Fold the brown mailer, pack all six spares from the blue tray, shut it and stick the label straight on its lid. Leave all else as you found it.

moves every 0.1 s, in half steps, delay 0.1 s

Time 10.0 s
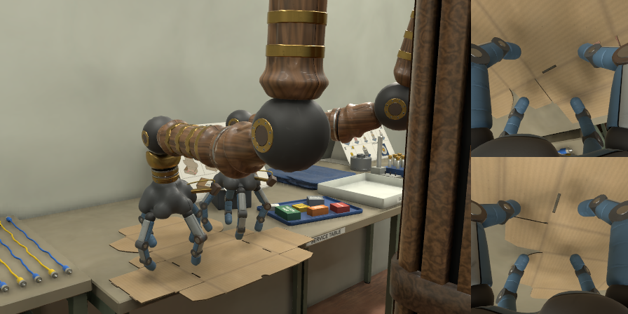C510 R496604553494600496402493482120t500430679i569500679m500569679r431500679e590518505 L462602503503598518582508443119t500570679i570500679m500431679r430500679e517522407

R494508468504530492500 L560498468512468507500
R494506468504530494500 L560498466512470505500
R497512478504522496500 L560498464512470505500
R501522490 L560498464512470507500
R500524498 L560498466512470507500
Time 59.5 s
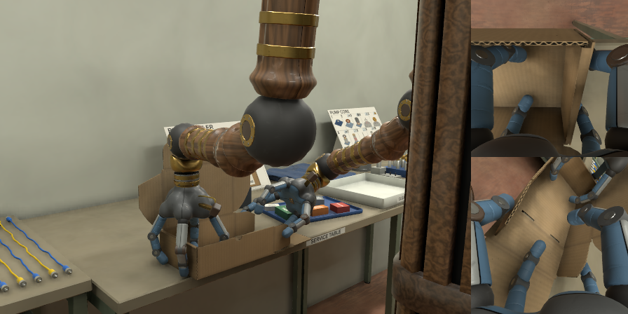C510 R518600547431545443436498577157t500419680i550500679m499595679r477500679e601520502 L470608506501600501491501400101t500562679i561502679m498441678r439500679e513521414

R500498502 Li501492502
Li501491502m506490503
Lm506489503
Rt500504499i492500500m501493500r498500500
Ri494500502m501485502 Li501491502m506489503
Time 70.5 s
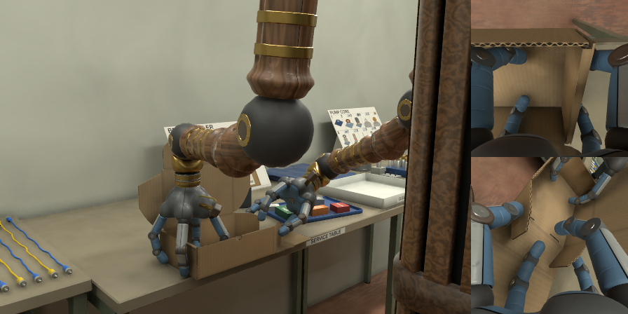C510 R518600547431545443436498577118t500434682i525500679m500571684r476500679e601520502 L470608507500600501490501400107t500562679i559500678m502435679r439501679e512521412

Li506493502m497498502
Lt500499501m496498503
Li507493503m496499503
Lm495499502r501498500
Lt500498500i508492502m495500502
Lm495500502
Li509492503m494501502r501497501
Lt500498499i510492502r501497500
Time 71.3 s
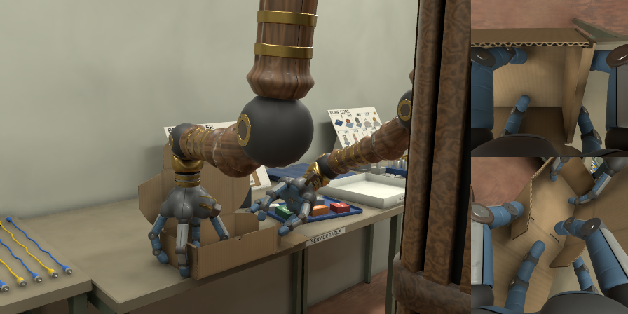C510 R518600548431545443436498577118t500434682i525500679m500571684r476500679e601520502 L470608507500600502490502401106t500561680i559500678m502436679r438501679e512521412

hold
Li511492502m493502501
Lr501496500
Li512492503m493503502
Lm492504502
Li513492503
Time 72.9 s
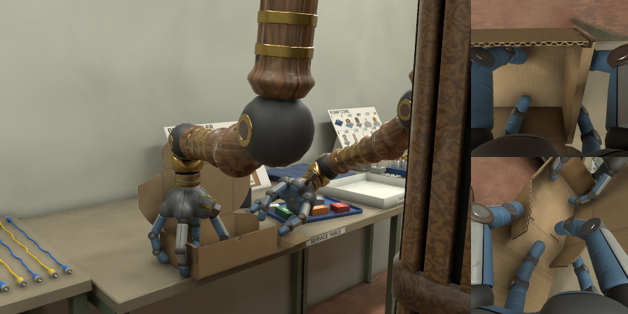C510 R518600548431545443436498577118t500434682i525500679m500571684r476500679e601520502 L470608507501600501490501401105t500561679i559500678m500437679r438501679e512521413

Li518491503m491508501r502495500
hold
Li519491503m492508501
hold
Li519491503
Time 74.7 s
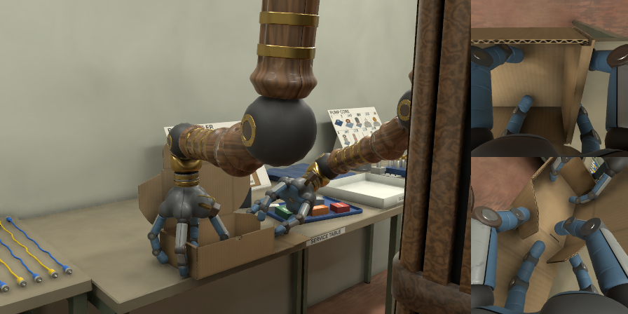C510 R518600548431545443436498577097t500446684i525500679m500562683r476500679e601520502 L469608507501600500491501400101t500561679i563498679m498440679r439499679e513521414

Rm501498500
Rm501500500
Li514497502m499503501
hold
hold
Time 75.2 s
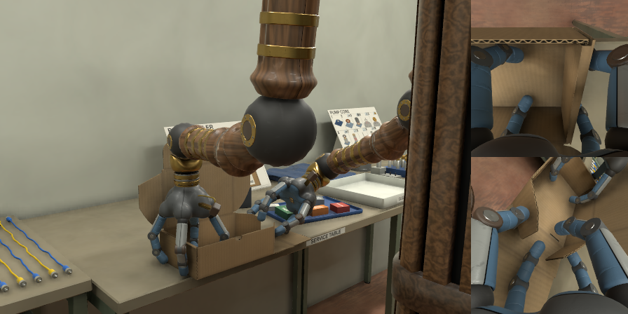C510 R518600548431545443436498577097t500444684i525500679m500561683r476500679e601520502 L469608507501600500491501400101t500561679i563498679m498440679r439499679e513521414

R502500500t500524492i492500496m500478493r508500496 Li513498503m500502502r501498500
R506502502t500525492
R508502504i493500497m500481494r507500497 Li512498503
R508500504 Lm500501502
R506498502i499500500m500496499 Lt500500499i511498502
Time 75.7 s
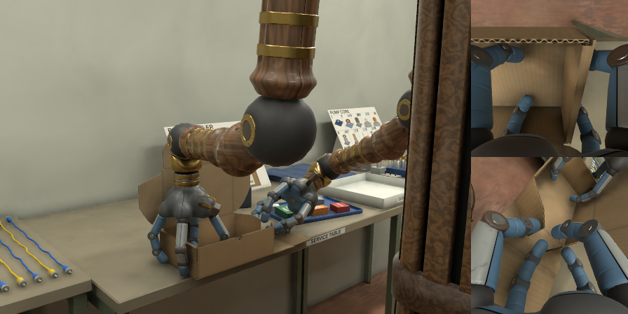C510 R520601548431545443436498577055t500467677i517500676m500542677r483500676e601520503 L469608507501600501491501400101t500561679i564499679m499440679r439499679e513521414

R504498502t500501500 Lm501500501r501498499
R502500500 Li510499503
R500500500
Li509499503m501499502r501499500
hold
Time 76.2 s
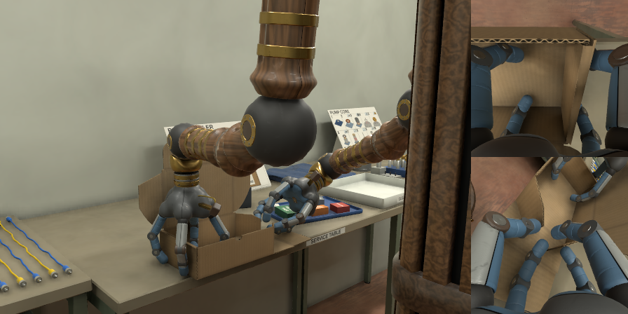C510 R520600549431545443436498577053t500468677i517500676m500541677r484500675e601520503 L469608507501600501491501400102t500562678i563499679m499440678r439499678e513521414

Li509499503m502498502
R498500498 Lt500500501i508499503
R496500496
R496500496 Li507500503m503497502
R494500494 Lt500499500
R494500494
R494500494 Li506500504m503496503
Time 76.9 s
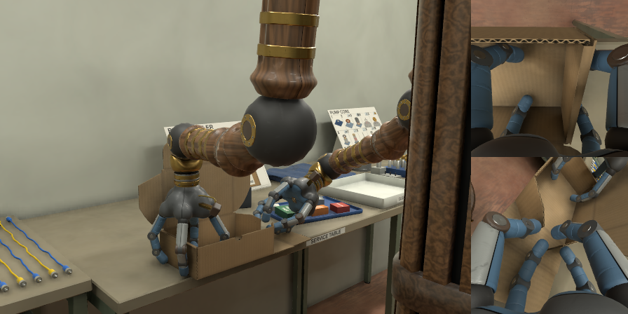C510 R520601549431545443436498577051t500469677i517500676m500540677r484500675e601520503 L470608507501600501492501400102t500562679i563499679m499440678r439500679e513521414

R492500494
R492500494 Li506500503m504495502
R492500494 Li506500503r501499501
Li505500503
Lt500498500m505494502
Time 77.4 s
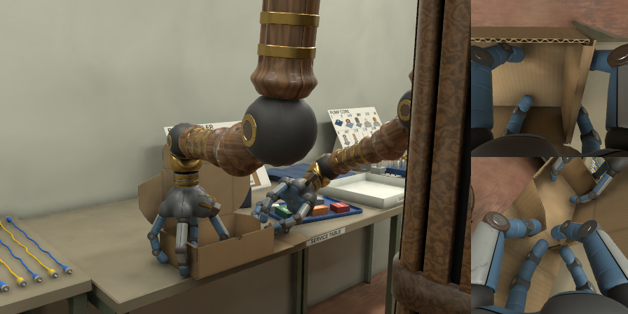C510 R518601547431545443436498577051t500469677i517500676m500539676r484500675e601520502 L469608507501600501492501400102t500562679i563499679m499440679r439500679e513521414

Li505501502
R498500498 Li504501502
Rt500507502i508500503m500494501r491500503 Lt500499499m505493502r501500499
Rm501494501
Rt500506502r493500503 Li503501502m505493502
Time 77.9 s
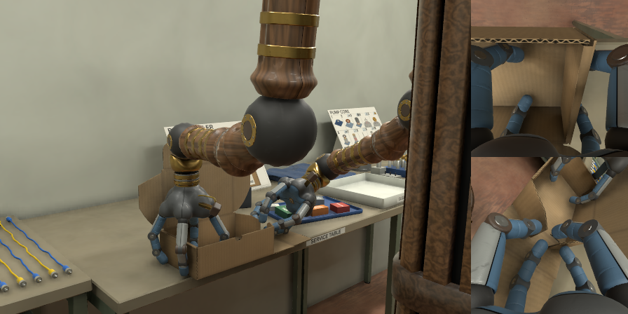C510 R518601547431545443436498577046t500472679i520500677m500538677r480500677e601520502 L469608507501600501492501400102t500561679i563499679m499440679r439500679e513521414

Rt500502501m501497500 Lm506492502
Rt500499501m501499501 Li502502502
Rm501501501 Lr501500500
Rt500498501 Li501502502
Lm506491502
hold
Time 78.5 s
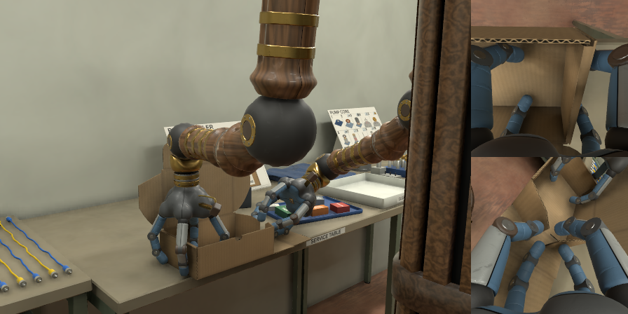C510 R518601547431545443436498577043t500473681i524500678m500536679r475500679e601520502 L469608507501600501492501400102t500561679i563500679m499440678r439500679e513521414

Li500502502
Lt500498500m507490502
hold
Li499502502
R496500496t500505498i498500500m499500500r502500500 Lm507489502
R483500485t500510495i493500497m500492497r508500496 Lt500499500i498503502
R468500472
R454500461t500506497i494500497m500493498r507500497
R449500455t500503499i496500498m501495498r504500498 Li497503503m508488503
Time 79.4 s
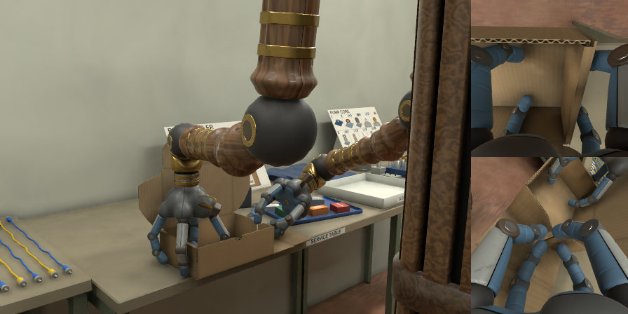C510 R513601543431545443436498577028t500482676i518500676m499530676r482500676e601520501 L469608507501600500493501400102t500561679i563499679m499440678r439500679e513521414

R449500455t500503499i496500498m501496498r504500498
R451500457i496500498m501496498r504500498
R456498463t500502499i496500498m501496499r504500498 Li496503502r500501500
R464500468t500502499i495500498m501497499r504500498 Lr500501500
R470500474t500502499i495500498m500497499r504500498 Lm508487502r499500500
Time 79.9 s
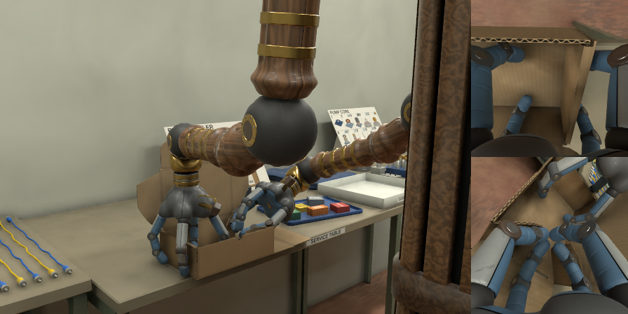C510 R500601533431545443436498577016t500486675i513500673m500522673r488500673e601521497 L469608507501600501493501400102t500561679i563499679m499440679r439500679e513521414

R477500481t500502499i495500498m500497499r505500498 Li496504501r500499500
R508502504t500502498i495500497m500496498r506500497 Lt500499500i495504501
R540502532t500499500i499499500m500502501r501499500 Lm508487502
R565500552t500495503i506499504m500509505r494499504
R576498563
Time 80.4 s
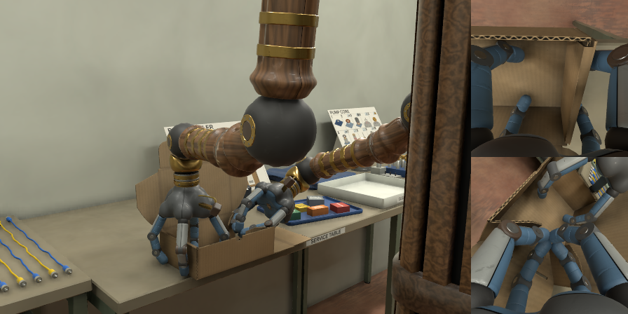C510 R503601534431545443436498577012t500487674i511501673m500519672r490501673e601521497 L470608507501600501493501400103t500561679i563500679m501438679r439500679e513521414

R580498563i503500502m500505503r497500502 Li494504501
R577498557t500494502i508500503m500498503r492500503
R548498535t500495502r492500503 Lm506489502
Li494504501
R500500500 Li493504501m505489503
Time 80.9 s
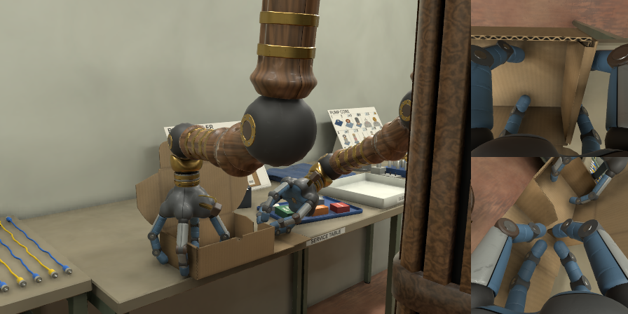C510 R520600548430545444436498577025t500479678i521500678m500524679r479500678e602520501 L470608507501600501493501400104t500562679i563500679m502437679r439500679e513521414

R500500500500500498500 Lt500498500
Lm504490503
Rt500491499i506500500m500507500r506500500
hold
Rt500491498i506500499r506500499 Li492504501m503490503
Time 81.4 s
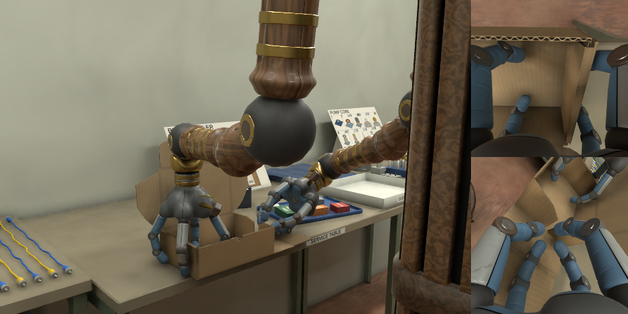C510 R520600548431545444436498577032t500473678i524500678m500525679r480500679e602520502 L470608507501600501492501400104t500562679i563500679m502438679r439500679e513521414

Rt500488500i506500499r506500499
Rt500486501i506500499r506500499 Lm503491503
Rt500487502i506500499r504500500
Ri508500500r501500501 Lm502491502
Ri509500501r500500501 Li491504501
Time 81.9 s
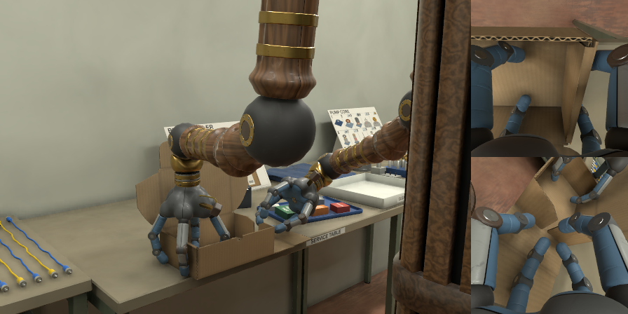C510 R520600548431545444436498577055t500455679i533500677m500529679r488500678e602520502 L470608507501600501492501400104t500562679i562500679m501438679r438500679e513521413

Ri510500501
Ri510500501 Lm502491502
Ri510500501 Lt500497499
Ri511500501 Li491504500r501499500
Ri511500501 Lm501492502
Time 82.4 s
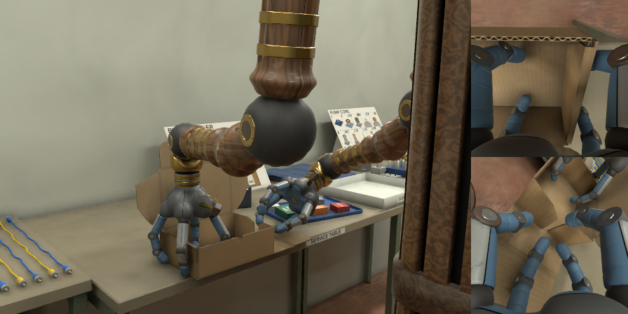C510 R520600548431545444436498577057t500453679i548500678m500530679r488500679e602520502 L470608507501600501492501400104t500562679i562500679m501438679r438500679e513521414

Ri510500501
Ri507500500 Lr502499500
R498500498
R498500496 Lt500496500
Li490504501
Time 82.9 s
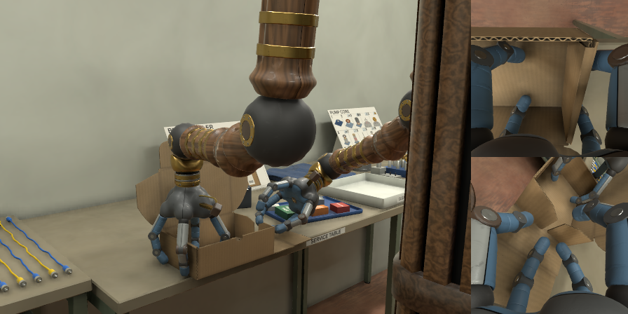C510 R520600548431545444436498577057t500453679i560500679m500530679r488500679e602520502 L470608507501600501492501400104t500562679i562500679m501438679r438501679e513521414

Lr502498500
hold
Lm501493502r502498499
hold
Li490505500
hold
Lm500494503r503498500
Lt500496499
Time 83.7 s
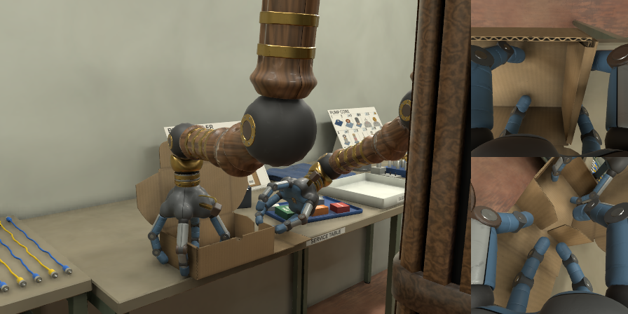C510 R520600547431545444436498577057t500453679i560500679m500530679r488500679e602520501 L470608507501600501492501400104t500561679i562500679m501438679r438500679e513521414

Re492500498
hold
R502500498
R534506496500510496500 Li489505500
R575512492501524490500 Lm500494502
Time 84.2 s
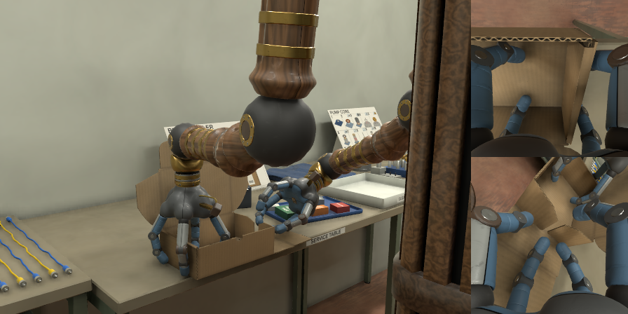C510 R520600547431545443436498577057t500453679i560500679m500530679r488500679e601520501 L470608507501600501492501400104t500562679i562500679m500438679r438500679e513521413

R599516486501532488500
R601516486501534490500e573502414
R599516488499534490500
R595516490499532488500
R577520491501534490500 Lt500495499m500495502r504497499
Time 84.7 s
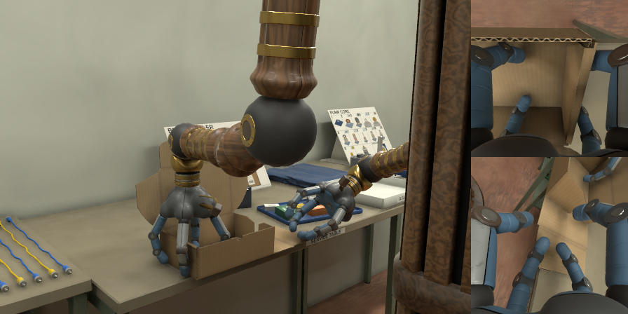C510 R544605545423553464459504591057t500453679i560500679m500530679r488500679e618521480 L470608507501600501492501400104t500562679i562500679m500438679r438500679e513521414

R551524493500534494500
R520526495500534498500
R498530498500534498500 Lt500495500r504497500
R486532499500536498500 Lm500496502
R482532499500536500500 Lr504498500
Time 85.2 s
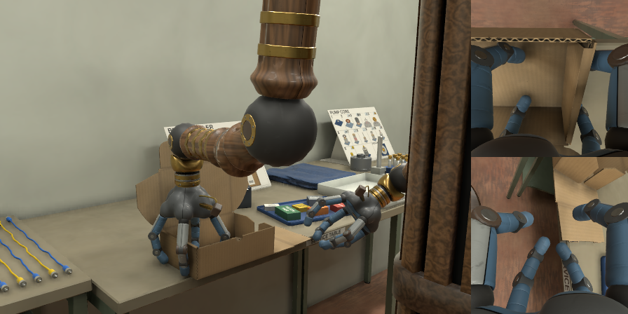C510 R556611545419557489490506599057t500453679i560500679m500530679r488500679e626518465 L470608507501600501492501400104t500561679i562499679m500438679r438500679e513521414

R471522486502524500500 Li489506500
R458510473502508500500
R467486480502492500500
R488462495504476500500 Lt500496499m499497502
R498456504504472500500
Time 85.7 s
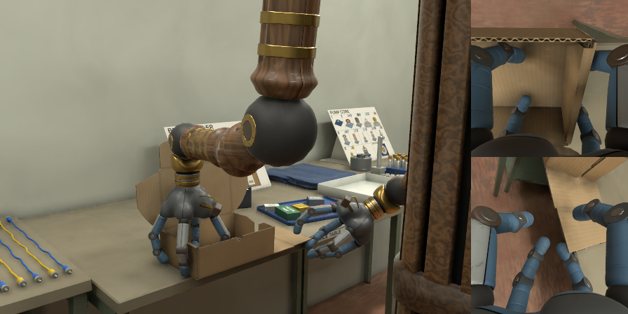C510 R549615542418557501505505600057t500453679i560500679m500530679r488500679e627517458 L470608507501600501492501400104t500561679i562500679m500437679r438500679e513521414

R496464502504476500500 Lr505498499
R496468502504478500500m502501500
R494466502504478502500 Lm499498502
R490468499502478502500m503501501
R488468499502478500500 Li493504500
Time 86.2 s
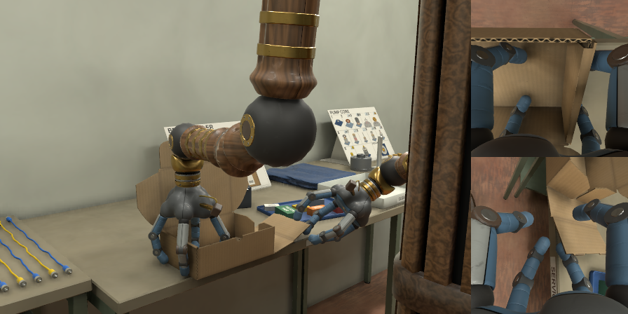C510 R548604542419557485483501599057t500453679i560500679m500530679r488500679e628518462 L470608507501600501491501400104t500561679i559501678m500438679r439500679e513521413

R486470499500478500500 Li493504501
R486468497500476500500m502500500 Li494503501
R478462495500472500500
R466456492498466500500m502500499e487510545 Li495503501m499499502
R454456491498462500500m501500499
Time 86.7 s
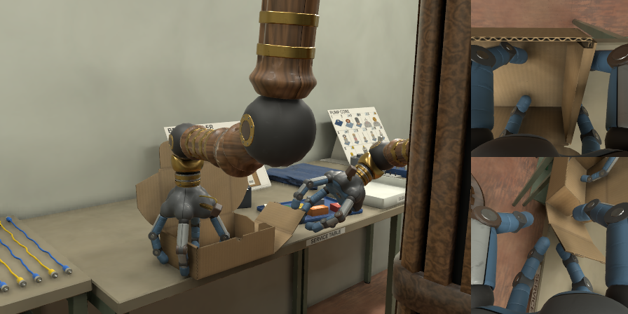C510 R545595540424558469462500592057t500453679i560500679m500530679r488500679e626519469 L470608507500600501491501400104t500561679i559501678m500438679r439500679e513521413

R448460493500462500500 Li496502501
R440466500500464500500m501502501
R430474506500466500500m501503502 Li497502502
R423482509498478500500m501504503 Li498501502m499500502
R423486509m501505503
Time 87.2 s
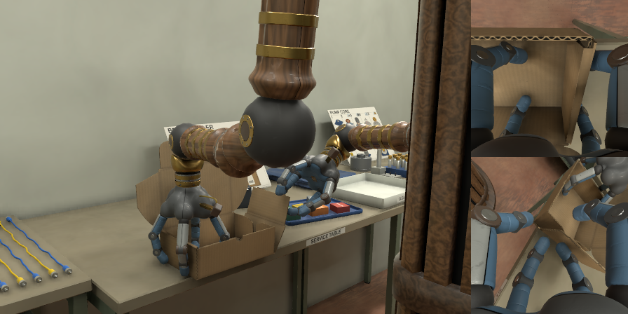C510 R531585539439558446434500575057t500453679i560500679m500529678r488500679e615522484 L470608507500600501491501400104t500561679i559501678m500438679r439500679e512521413

R428492504500504500500
R432496500502512500500m500502501 Li499500502m498500502
R454498499502512500500m500500499
R482498499m500498497 Li500500502
Rm501498497
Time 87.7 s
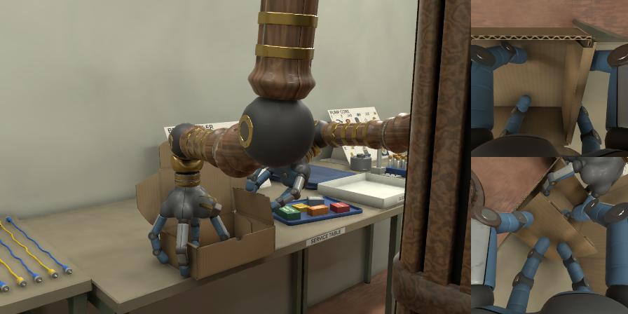C510 R513583540438558447436500576059t500453679i560500679m500531680r488500679e609522490 L470608507501600501491501400104t500561679i559501678m500438679r439500679e512521413

Rm501498498 Li501499502m498501502
Rm500500501 Lr504497499
R494506496498502500500t500499499 Li502499502
R490514493498504498500
R488516493500510492500 Li503498502
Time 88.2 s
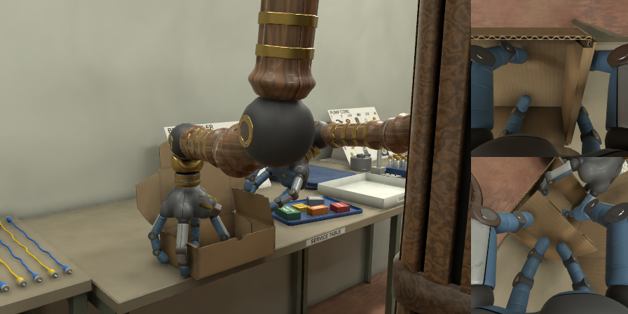C510 R513584540437557448437501577057t500453678i560500679m500530679r488500679e609522489 L470608507501600501491501400104t500561679i559501678m500438679r439500679e512521413

R488516497505514482500
R492514500507516478500t500500501 Li504498503m497502502
R494510502507520476500t500501502
R494510506505524476500t500502502 Li504497503
R496510508501526476500t500504502 Li505497503
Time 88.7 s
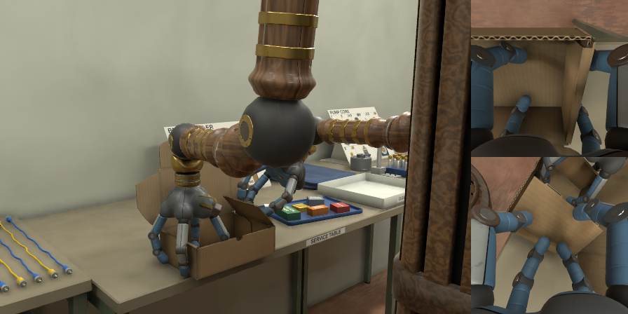C510 R511588540442570458449508586058t500452679i560500679m500530679r488500679e611522487 L470608507501600501491501400104t500561679i559501678m500438679r439500679e512521413

R496510508495528478500t500505501 Lt500497500
R496512508491528479500t500505499 Li506497503m497503502r504497500
R496510508489524485500t500503497 Li507497503
R498510506489520491500t500501496
R500510504488518493500t500497496
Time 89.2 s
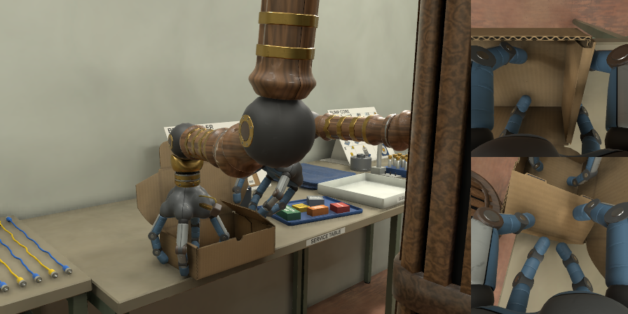C510 R511590543447577464472524593054t500456678i560500679m500530679r488500679e611522486 L470608507501600501491501400104t500561679i559501679m500438679r439500679e512521413

R500510504488516495500t500494498 Li508496502m497504501
R500510504486520493500t500493501 Lr504497499
R502510502483524491500t500493504 Li509496502
R500510498483526491500t500499505 Lt500497499i509496503
R496510496491526491500t500505504
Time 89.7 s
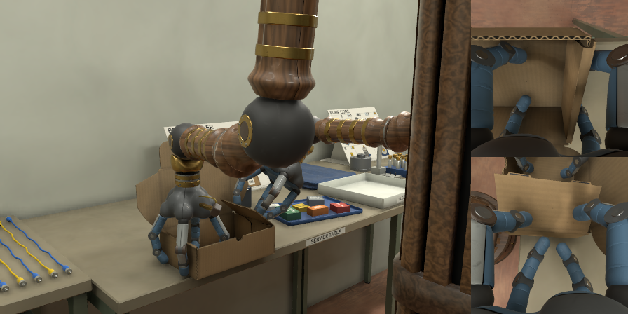C510 R512592544446575463491539592059t500451677i560500679m500530679r488500679e610522487 L470608507500600501491501400104t500561679i560501678m501438679r439500679e512521413

R492506496505524488500t500507504 Li510496503m496505501
R490504495517520487500t500508502 Li510495503r503497499
R488502495529514488500t500506500
R488504497537508488500t500502496 Lt500498500i511495503
R488506499539504488500t500492497
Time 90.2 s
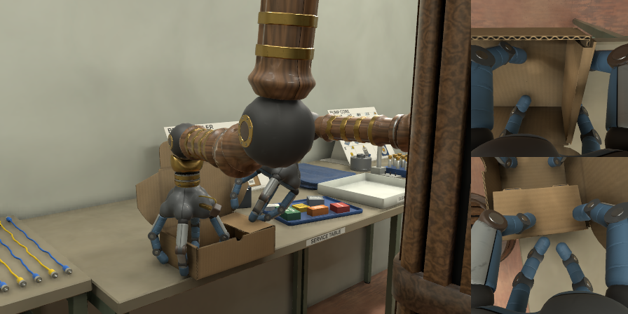C510 R510593543449584481510528595053t500457681i560500679m500530679r488500679e615522482 L470608507501600501491501400104t500561679i560501678m501438679r439500679e512521413

R490508499537502486500t500492496 Li512495503m496506501
R490506499537500486500t500492496
R488506495537500484500t500494497
R488504495533498486500t500499500 Li513495503m495506501
R492504498525494489500t500505504 Lr503497500
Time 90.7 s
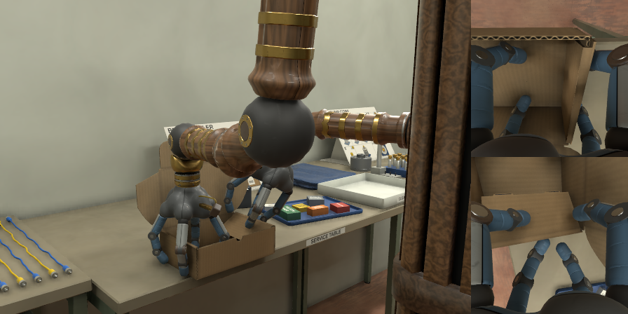C510 R507595544460591510512495599063t500447675i560500679m500530679r487500679e620521478 L470608507501600501491501400104t500561679i560501678m500438679r439500679e512521413

R492506500521494491500 Lm495507501
R492506502519494491500r502498499 Li514494504
R494504502512496493500
Rr504496498 Li515494503
Rt500503500r505496497 Lm495508500
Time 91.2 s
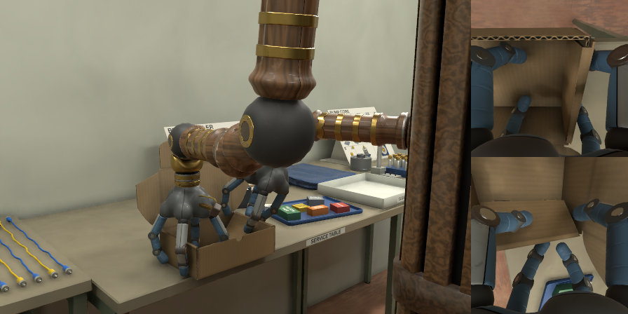C510 R506595544466592521506480598059t500451679i560500679m500530679r486501679e620521478 L470608507501600501490501400104t500561679i559500679m500437679r439500679e512521413

Rt500503501r506496497 Lt500499500
R498504502 Li516494502
Li516494502
Li517494503m495509500
Lr502497499
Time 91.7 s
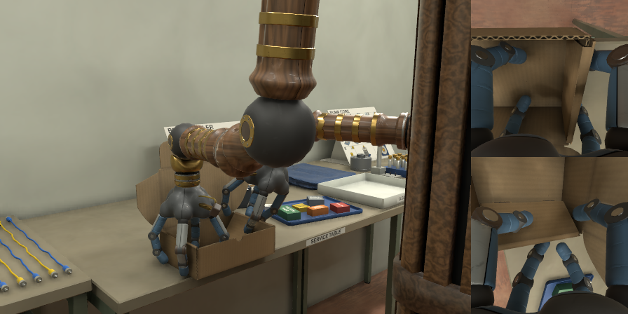C510 R507595544466592521506480598058t500452681i560500679m500530679r488500679e620521478 L470608507501600501490501400104t500561679i560500678m500437679r439500679e513521413

R496508502508498496500
R492518500523494491500 Li517494503
R490522499529490490500 Lt500499499i518494503
R492522500525486491500 Lm494510500
R494516500517480491500r499499501
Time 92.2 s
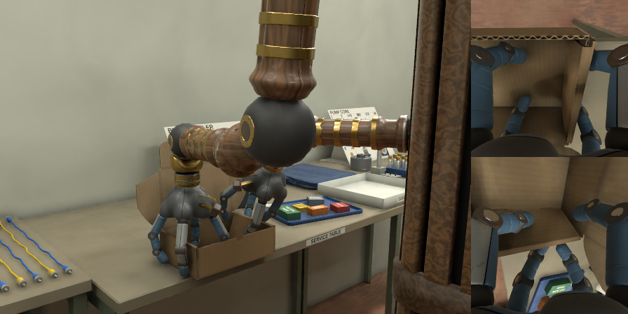C510 R506598545470590533500466594057t500453680i560500679m500530679r488500678e620521478 L470608507501600501490501400104t500561679i560500678m500438679r439500679e513521413

R496512500509474485500r499498501 Lt500499500i519494503
R500512502503470480500r501496500 Li519494503r502497500
R504512502501468478500r506494497 L500528494
R506512500499466478500m507500500r512493494 Li519494503
R508512500499464478500m510499501r514492493 Lt500501500i519494503
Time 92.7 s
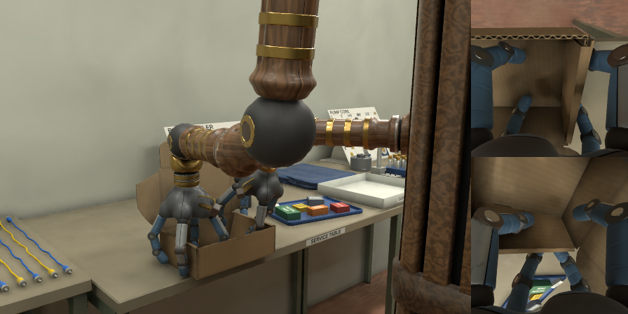C510 R504599544474592530473463589056t500455680i560500679m492530678r481501682e617521480 L469608507501600501490501400101t500560678i561500678m499439678r440500679e513521414

R508510498499466482500 Lm496508501
R506510496501470484500 Li519494503r501497500
R504508496501478488500m510499499r504502498
R506508496m510498499r506504497 Li520494503m497506501
Rm510497499r510505495 Lr500497500
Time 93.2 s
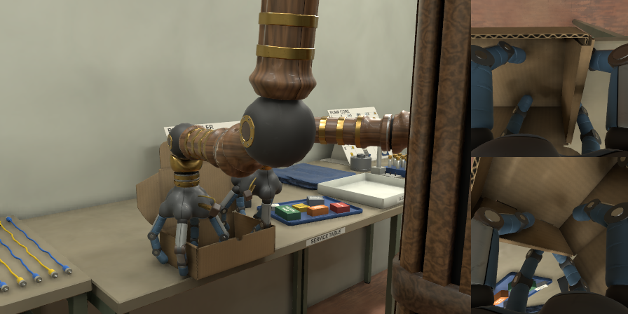C510 R504599544478594526453466582056t500455680i560500679m490531679r484499681e613522483 L469608507501600501490501400101t500561678i561500678m499440679r440500679e513521414

Rm510496499r513504493
Rm510494499 Lm497505501
R506512498m510493499r513502493
R506522498 Lr500498500
R508526498498496498500 Li520494503m497504501
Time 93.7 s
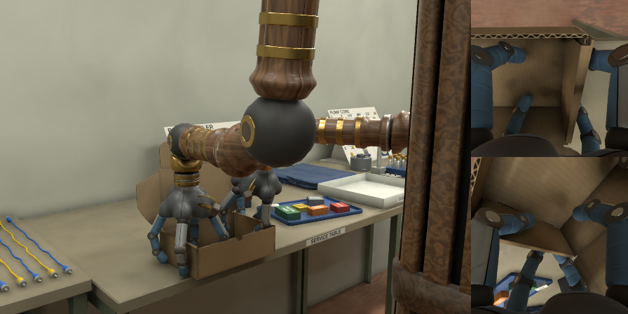C510 R504600544479594526453467582055t500457679i560500679m489531679r484501680e613522483 L469608507501600501490501400101t500561678i561500679m499440679r439499679e513521414

R508522500496510502500m510499500r504498499
R508518502494520506500m510498499r506495498 Lm497504501
R506512502492526508500m510498499r507491498 Lr500499500
R504502502492528508500m510498499r507490497 Lm498503501
R504494502494530508500m510499500
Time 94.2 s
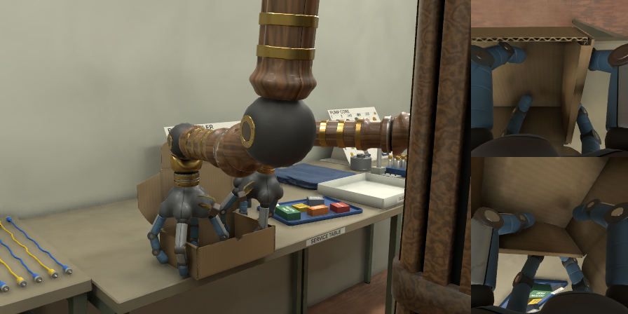C510 R505602545479595525472470591055t500454680i560500679m500529678r489499679e613522483 L469608507501600501490501400101t500561678i561500679m499440679r439499679e513522414

R504486500492528506500 Lm498502501
R506478496490520501500m502501502r503498498
R511470491494510500500m495501501r501503498 Lr500499500
R515464479500502500500m493501500r499509499 Li521494503m498501501
R515472479r498510499 Lm498501502
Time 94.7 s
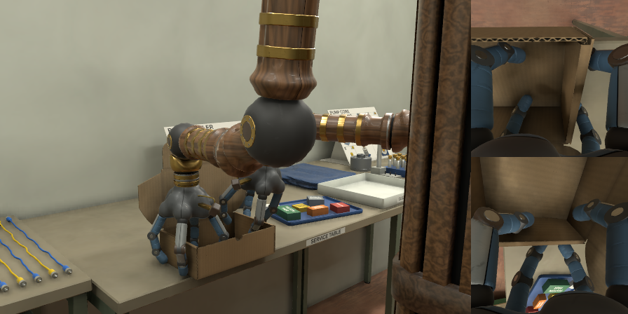C510 R508597544481595523490475596056t500454680i560500679m504530679r489497678e613522482 L469608507501600501490501400101t500561678i561500679m500440678r439499679e513521414

R509488491r497510500
Rm499500500r499501501 Lm498501502
Rr500495501 Lm498500502r500500501
R500500500 Lr500501500
R500494500498496498500r501496500
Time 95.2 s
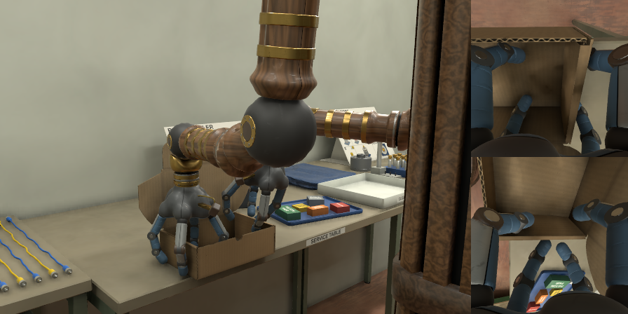C510 R509594542481595523490474596056t500454680i560500679m500530679r487503679e616522480 L469608507501600501490501400102t500561678i561500679m500440679r438499679e513521414

R498480502494492494500
R496472504491490489500 Lm498499502
R496470504489488487500
R498476504491488487500
R500486498495486488500
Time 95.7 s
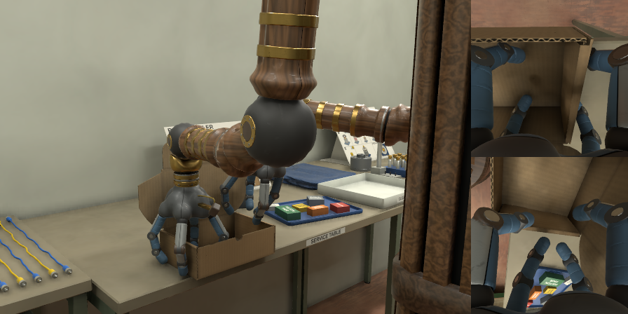C510 R509588542486598516479482596056t500454680i560500679m500530679r488500679e611522483 L469608507501600501490501400102t500561678i561500679m500440679r439500679e513521414

R500494494497484488500 Lm498498502
R501496490497482488500 Li520495503
R503498490497480488500
R503500490497474486500 Lm498497502
R502502492497470486500
